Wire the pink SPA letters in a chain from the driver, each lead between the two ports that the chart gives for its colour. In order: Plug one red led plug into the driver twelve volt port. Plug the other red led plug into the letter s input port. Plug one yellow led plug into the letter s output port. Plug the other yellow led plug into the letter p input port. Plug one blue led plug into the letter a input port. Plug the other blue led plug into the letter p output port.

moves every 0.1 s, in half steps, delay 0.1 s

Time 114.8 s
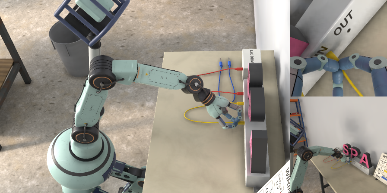C547 R547830510567568470428568491004t500490630i509504632m490504632e424757525

Ri507505501m493506501
Rt500498500i502502501m498502501
Rt500501500m500500501
R498498501
R487488505506504498500
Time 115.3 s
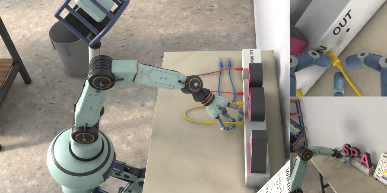C547 R547830510567568470427568491027t500478633i518511633m481511632e424757525

R476476510513508495500
R467464519522516491500
R463462525532522489500
R469470530542528486500m500499500
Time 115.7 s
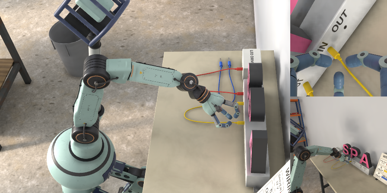C547 R542826513568568472430572503026t500479633i518511633m482511633e418755525

R481482532549532488500
R491488534554534488500
R493492534554536488500
R494496533553536491500
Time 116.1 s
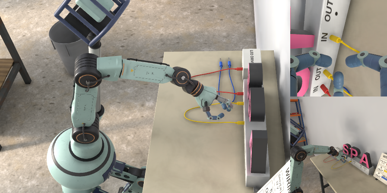C547 R537821520570569480443570543026t500479633i518511633m482510633e411752525

R497496534553536492500
R499496533554536494500
R499498533555536496500
R501500532553536497500
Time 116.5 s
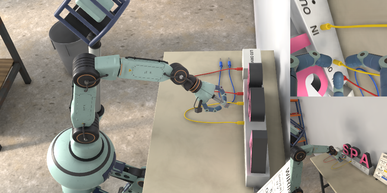C547 R536820527570571489465547581026t500479633i518511633m482510633e410752525

R502500534552536500500
R502500534553538501500
R501502532552538504500
R501502532552538504500
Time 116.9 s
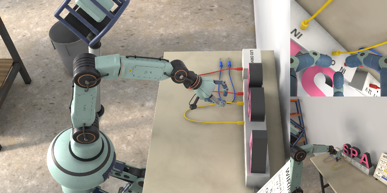C547 R537820535569572498491511599026t500479633i518511633m482510633e410752525

R502502534553538506500
R502500534551540509500
R502502534550540509500
R502502534550540509500
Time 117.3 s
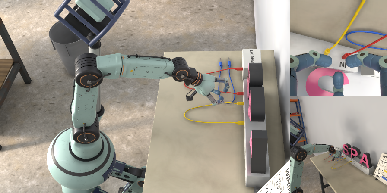C547 R537820542567574507521473594026t500479633i518511633m482510633e412753526

R502500534550540511500
R501500532549540514500
R503502532548540516500
R503502533546542517500
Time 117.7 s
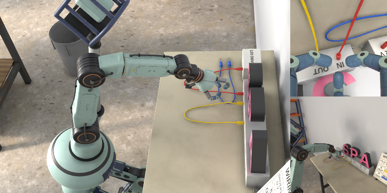C547 R537821550564576515550445567026t500479633i518511633m482510633e414753526

R502502534545542518500
R502500534545542520500
R502500534546542522500
R503502533542542521500
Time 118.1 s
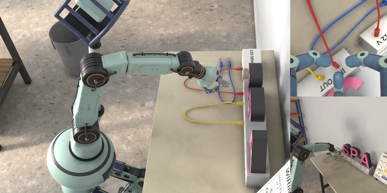C547 R537821557559578522573437526026t500479633i518511633m482510633e417754527

R502502534543544523500
R502502534541544524500
R502500534541544526500
R503500533540544527500
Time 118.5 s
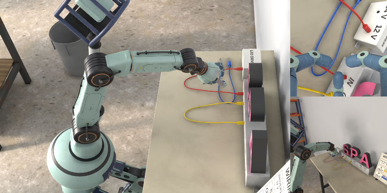C547 R538821564554579528584447486026t500479633i518511633m482510633e421756528

R503500533538544527500
R502502534536544528500
R502500534535546531500
R502502534533546532500
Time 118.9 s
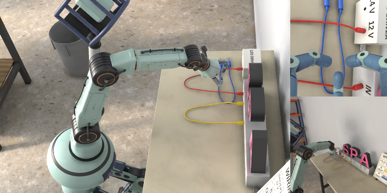C547 R538821573548581535579478442026t500479633i518511633m482510633e425757530

R502502536533548532500
R502502536531548532500
R504502535529548533500
R503504533529548533500
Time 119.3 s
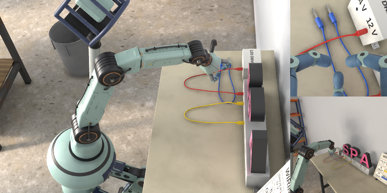C547 R538822580541582539554512417026t500479633i518511633m482510633e430760532

R502504534528548534500
R502506536526548537500
R505506537526548537500
R507510536524550535500
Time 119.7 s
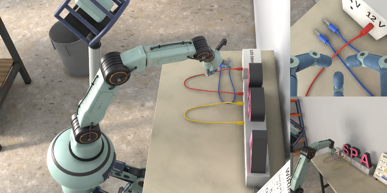C547 R539823588534584542515539409026t500479633i518511633m482510633e435763535

R506512534521548534500
R507520532518542532500
R508526525515534524500
R507524517509524516500
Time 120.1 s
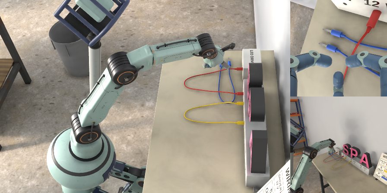C547 R540826596528585545473552419026t500479633i518511633m482510633e441767539

R505518511507514510500
R502510506
hold
hold
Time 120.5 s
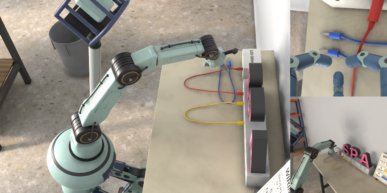C547 R541830598526585546458553426026t500479633i518511633m482510633e443769540

hold
R507504512
R512510523
R512518523
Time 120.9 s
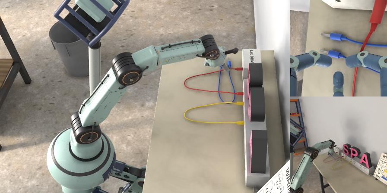C547 R542830600526585546458553426026t500479633i518511633m482510633e444770541

R509522516
R507524510i500499500
R504526509
R502524506
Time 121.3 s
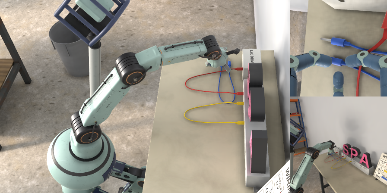C547 R544835603526585546459553426026t500479633i518510633m482510633e447772543

R502518504
R501510502
R498506501500496500500
R489504500500482500500i498502499
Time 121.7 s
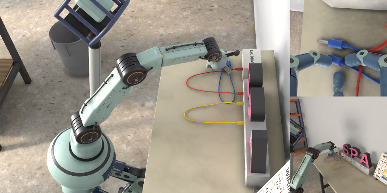C547 R544838604526585546459553426026t500479633i519509633m482510633e448773544

R479504502501468502500
R476504504501460502500
R475502502501458502500
R475502502501456502500i498501500
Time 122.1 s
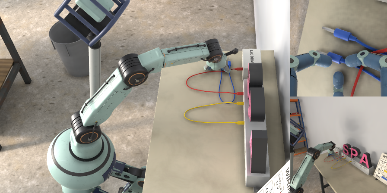C547 R540838604515585551478553418026t500479633i519510632m482510633e449774543

R478502500501460502500i498501500
R494502501501474502500
R507502501
R509500501
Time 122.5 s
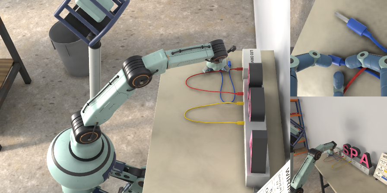C547 R537838604502585553497553415025t500479633i517511632m482510633e453778544

hold
Ri501500501
hold
Ri502500501
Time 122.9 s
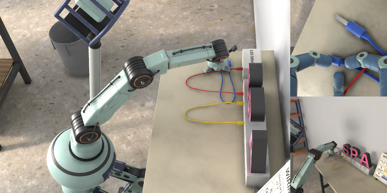C547 R537838604502585553497553415024t500479633i516511632m482510633e454779544

hold
Ri502500501
hold
R500496500i503500501
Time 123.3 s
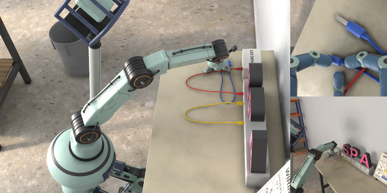C547 R537838604502585553497553415025t500479633i516510632m482510633e454779544

R500492500
R503490503500488500500
R509494507502474499500
R509500507502476499500
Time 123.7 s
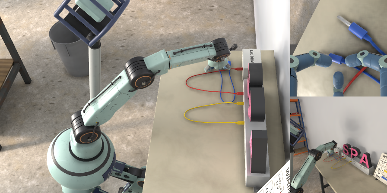C547 R538836605499585553502553415026t500479633i519510633m482510633e455780545

R503500503i499500500
R498498501500498500500
hold
Rt500503500i497499500m502499500
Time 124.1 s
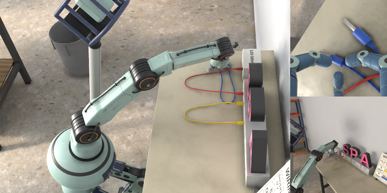C547 R538836605495585553509553416026t500479633i518510633m482510633e459785547

R503504501500492500500t500505500i495497500m505498500
R505508502498482501500t500505500m505498500
R505512502498480501500t500504500i495497500m505497500
R503512501500482500500t500504500i495497500m505497500
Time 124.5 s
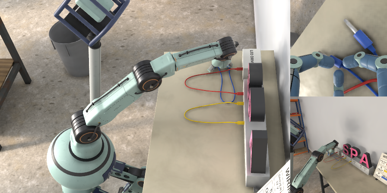C547 R539838606490585552515553416016t500484633i514508633m486508633e461789548

R500508500t500504500i495497500m505497500
R500508500500496500500t500499499i495497499m501500499
R500510500t500500499i498499499m502499499
Rt500502499i494498496m505497496
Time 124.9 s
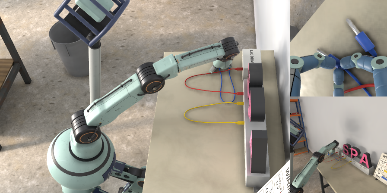C547 R539839605487585551521553418010t500486632i510505634m488507633e464794549

Rt500504499
Ri494498496
R501504502t500503500
R501500502
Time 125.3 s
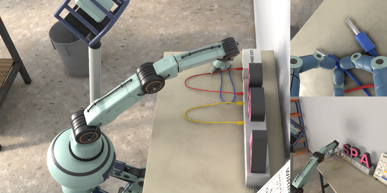C547 R539839605487585551521553418009t500486631i510505634m489507633e464794549

R498494501
R496484502i495498496
R492474501500506500500m505497497
R486468502500514500500t500503499i494497496m507497496
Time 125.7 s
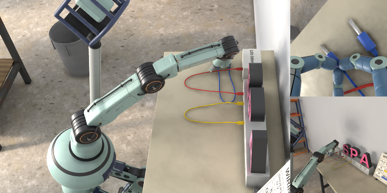C547 R538836606487585551521553418006t500488631i508504632m490505632e464793550

R479468502500520500500t500504498i493497495
R476472504500524500500i492496495m508497495
R482484503500518500500t500504498i491496494m509496494
R491494499500508500500t500503499i490496493m510496494
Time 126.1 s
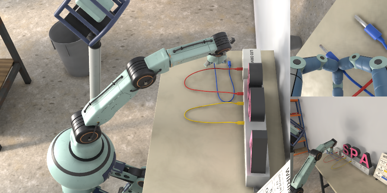C547 R534830606495585553508553416003t500491629i508503632m490504632e456782547

hold
Rt500503499
R500498500i489496493m510496493
R492498501500504500500t500505498i487494491m513495491
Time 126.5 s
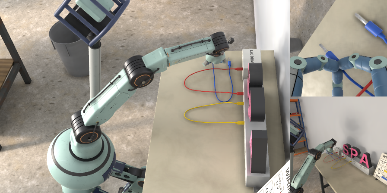C547 R534830606496585553507553415002t500492629i508503633m491503632e454780546

R478496505500512500500t500505497i486494489m514495490
R454492509502522499500t500506497i485493489m515494489
R434490513502530499500t500507496i484493488m515494488
R414486506503542501500i484493487m516493488
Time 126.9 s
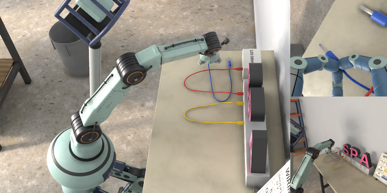C547 R527829608502584554497554416001t500492630i508503633m491503633e447773544

R400484495504550500500m516493487
R404486465504550498500t500507495
R419488432504548498500i483492486
R438490407502542499500
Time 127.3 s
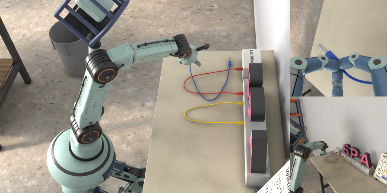C547 R508826604523582552468557424001t500493630i508503633m491503633e423756533

R452492392502536499500
R466496389503534501500
R474496387503532501500
R479496385500532500500
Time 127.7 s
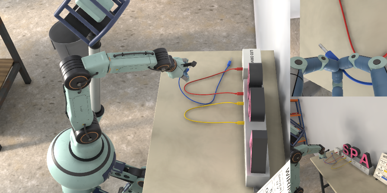C547 R499824580537580546449560438001t500493630i508503633m491503633e400750522

R482496382499532498500
R487498384499532498500
R493498381500534500500
R497498382500534500500
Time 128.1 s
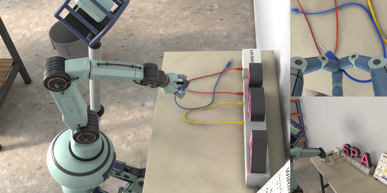C547 R495823555549579537437562453001t500493630i508503633m491503633e383749522

R500498383499534498500
R504500383499536498500
R509500383499536498500
R515502383499536498500
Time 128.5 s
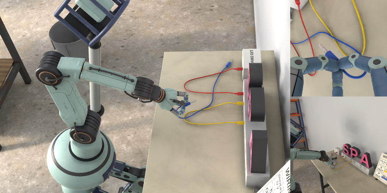C547 R495822529559577524428563472001t500493630i508503633m491503633e377749530

R522502384499536498500
R533502384499534498500
R541504387498532496500
R553506390498530496500
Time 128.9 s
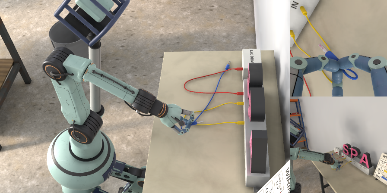C547 R500823505564576508424565492001t500493630i508503633m491503633e384749535

R567508397498528496500
R578512403498526496500
R583516408498524496500
R580522427498516496500
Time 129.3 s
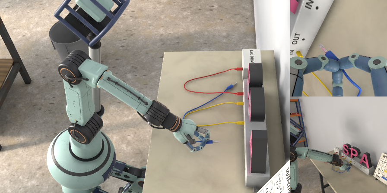C547 R515824483566575495426567507001t500493630i508503633m491503633e400750529

R572528450497508497500
R555526470497504499500
R537520484
R521512493
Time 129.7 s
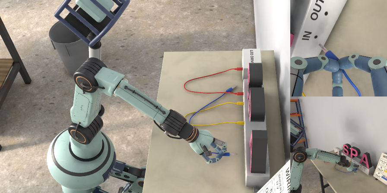C547 R527829473567574490427567511001t500493630i508503633m491503633e414754521

hold
hold
hold
hold
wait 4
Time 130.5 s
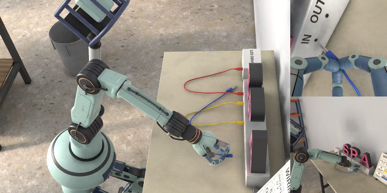C547 R529830472567574490427568511001t500493630i508503633m491503633e417755519

hold
hold
hold
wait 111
R506498499501500502500
